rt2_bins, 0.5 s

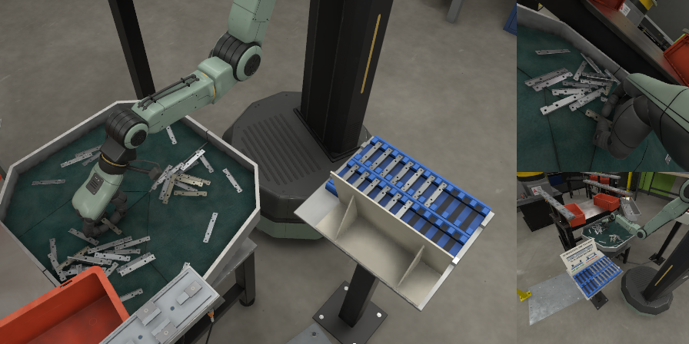R 686 257 -1, 3 2 -100, 94 33 4, 0, tips 22 41 128, 25 68 129, 8 53 79, -14 50 72. Base. Camera 620 923 1010, -26 -52 -81, -89 45 -1

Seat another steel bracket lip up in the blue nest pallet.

0 128 128 157 128 128 128 255 129 131 127 129 126 128 128 128 127 128 129 125 128 128 128
